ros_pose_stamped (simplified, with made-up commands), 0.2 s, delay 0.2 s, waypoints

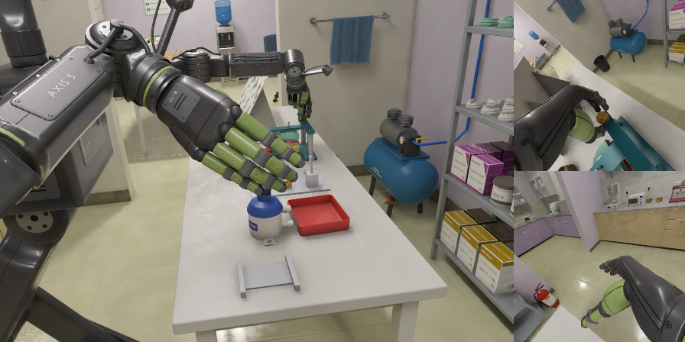R 418 -344 328, 73 18 -66, 24 -97 0, 96, tips 15 -12 123, 21 106 124, 4 106 125, -13 107 122, -28 104 102. L 654 482 120, 0 1 -100, -34 -94 -1, 25, tips 8 -27 124, 32 -63 125, 11 -70 125, -10 -41 72, -22 -40 65. Base. Camera 355 -784 497, 9 91 -41, 99 -13 -6
right_pose: {position: {x: 0.4180, y: -0.3441, z: 0.3284}, orientation: {x: -0.903, y: -0.112, z: -0.412, w: 0.051}}
right_gripper: {position: 0.0960}
right_thumb: {thumb_x: 0.0150, thumb_y: -0.0120, thumb_z: 0.1231}
right_index: {index_x: 0.0211, index_y: 0.1057, index_z: 0.1242}
right_middle: {middle_x: 0.0040, middle_y: 0.1064, middle_z: 0.1253}
right_ring: {ring_x: -0.0125, ring_y: 0.1067, ring_z: 0.1216}
right_little: {little_x: -0.0281, little_y: 0.1044, little_z: 0.1022}
left_pose: {position: {x: 0.6537, y: 0.4821, z: 0.1198}, orientation: {x: -0.985, y: 0.175, z: 0.000, w: 0.005}}
left_gripper: {position: 0.0250}
left_thumb: {thumb_x: 0.0076, thumb_y: -0.0268, thumb_z: 0.1239}
left_index: {index_x: 0.0318, index_y: -0.0631, index_z: 0.1252}
left_middle: {middle_x: 0.0113, middle_y: -0.0704, middle_z: 0.1248}
left_ring: {ring_x: -0.0098, ring_y: -0.0407, ring_z: 0.0720}
left_little: {little_x: -0.0216, little_y: -0.0395, little_z: 0.0647}
base: {forward: 0.0000, left: 0.0000, turn_left: 0.000}

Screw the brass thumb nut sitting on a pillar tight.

right_pose: {position: {x: 0.4183, y: -0.3447, z: 0.3280}, orientation: {x: -0.902, y: -0.117, z: -0.413, w: 0.050}}
right_thumb: {thumb_x: 0.0149, thumb_y: -0.0120, thumb_z: 0.1231}
right_index: {index_x: 0.0211, index_y: 0.1056, index_z: 0.1242}
right_ring: {ring_x: -0.0126, ring_y: 0.1067, ring_z: 0.1216}
left_pose: {position: {x: 0.6534, y: 0.4822, z: 0.1198}, orientation: {x: -0.985, y: 0.175, z: -0.001, w: 0.004}}
left_gripper: {position: 0.0203}
left_thumb: {thumb_x: 0.0216, thumb_y: -0.0305, thumb_z: 0.1240}
left_index: {index_x: 0.0191, index_y: -0.0670, index_z: 0.1251}
left_middle: {middle_x: -0.0001, middle_y: -0.0607, middle_z: 0.1249}
left_ring: {ring_x: -0.0098, ring_y: -0.0408, ring_z: 0.0721}
left_little: {little_x: -0.0215, little_y: -0.0396, little_z: 0.0648}
base: {forward: -0.0002, left: -0.0001, turn_left: 0.000}
